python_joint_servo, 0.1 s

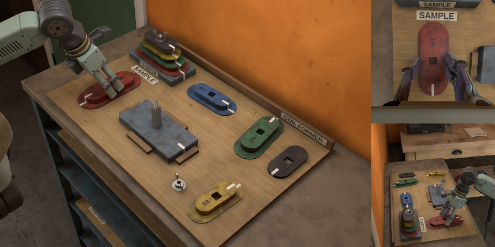R joints -73 86 67 124 91 92 -29, 681 58 42, 36 -14 -92, -35 -94 0, 56. Torso joints 573. Base. Camera -14 -510 739, 65 32 -69, 44 -90 0
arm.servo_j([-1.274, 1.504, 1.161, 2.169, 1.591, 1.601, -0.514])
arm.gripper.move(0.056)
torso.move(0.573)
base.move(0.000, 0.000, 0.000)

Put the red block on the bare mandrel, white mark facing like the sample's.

arm.servo_j([-1.245, 1.549, 1.137, 2.183, 1.579, 1.622, -0.650])
arm.gripper.move(0.046)
